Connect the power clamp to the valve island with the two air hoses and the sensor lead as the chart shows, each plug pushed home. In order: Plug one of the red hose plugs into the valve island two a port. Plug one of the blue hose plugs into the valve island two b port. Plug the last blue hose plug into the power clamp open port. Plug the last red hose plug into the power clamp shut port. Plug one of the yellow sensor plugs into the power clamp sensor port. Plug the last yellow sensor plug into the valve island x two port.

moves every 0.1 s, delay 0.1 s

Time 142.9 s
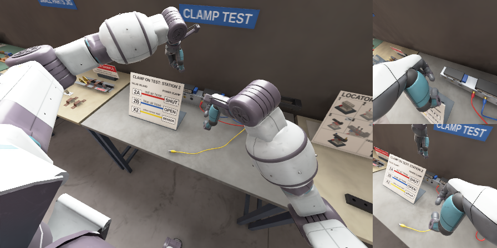C549 R517602344466594506516499599011t524536633i526581635m509554593e600630265 L486590428520598495549486414011t524464633i526419635m508446593e391550347 E522549

R464552501 L443486498501504501500e458492472
R470556501 L444486494501503501500e460492471
R475559501501500501500 L445485490501502501500e461492468
R477561501 L446486486501502501500e462492466
R479560501 L448485482
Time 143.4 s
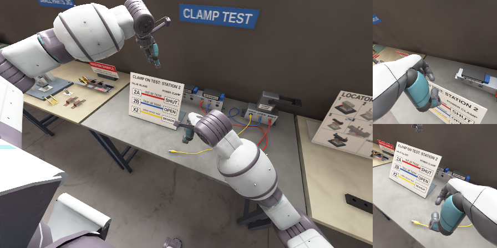C549 R498627345464593505515500599011t524536633i526581635m509554593e590640256 L457583426518598497544489411011t524464633i526419635m508446593e369546333 E522549

R481560500500500501500 L450486480500502501500
R486552500e486517472 L457487481
R493542500 L467489484
R499525500 L482495491
hold
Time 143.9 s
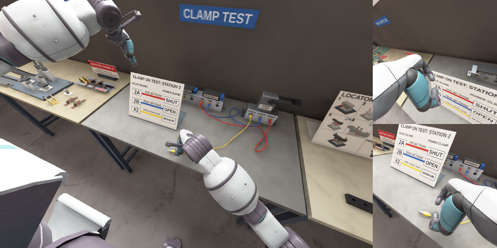C549 R489654345463593505514501599011t524536633i526581635m509554593e584648243 L434577417517599497542490410011t524464633i526419635m508446593e354543315 E522549

hold
hold
hold
hold
R499500499
